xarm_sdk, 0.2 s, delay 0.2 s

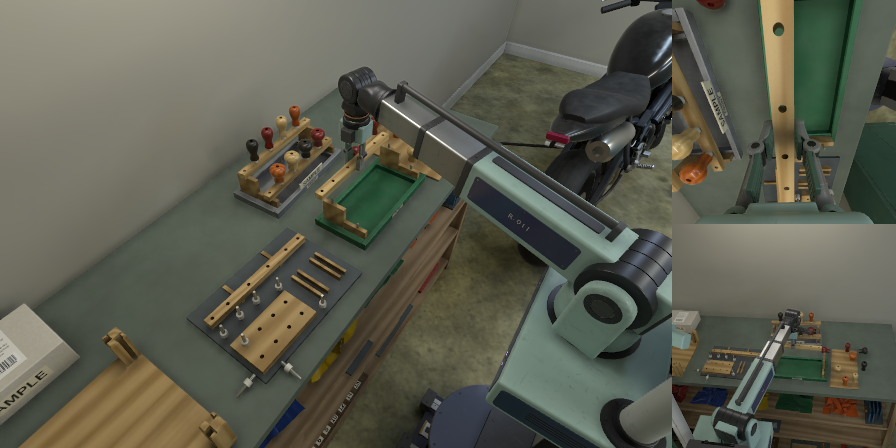R 691 -160 1013, 0 1 -100, -100 0 0, 23. Base. Camera 210 593 1732, 40 -55 -74, -81 -58 -1
arm.set_servo_cartesian([691.5, -159.5, 1012.6, 179.9, 0.5, -90.1])
arm.set_gripper_position(205)
base.move(0.0, 0.0, 0.0)

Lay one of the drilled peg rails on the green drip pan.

arm.set_servo_cartesian([685.0, -192.6, 993.6, 179.9, 0.1, -90.0])
arm.set_gripper_position(2)
base.move(-0.3, 0.0, 0.0)
